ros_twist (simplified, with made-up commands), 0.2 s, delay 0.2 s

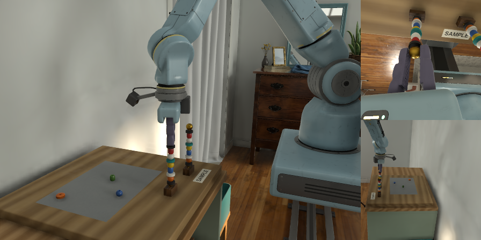R 405 275 923, 0 0 -100, 33 -94 0, 16. Base. Camera 135 881 1144, 36 -89 -26, -92 -38 1

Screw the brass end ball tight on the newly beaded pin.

twist: {linear: {x: -0.014, y: -0.001, z: 0.000}, angular: {x: 0.01, y: 0.01, z: -1.55}}
gripper: {position: 0.006}
cmd_vel: {linear: {x: 0.000, y: 0.000}, angular: {z: 0.00}}
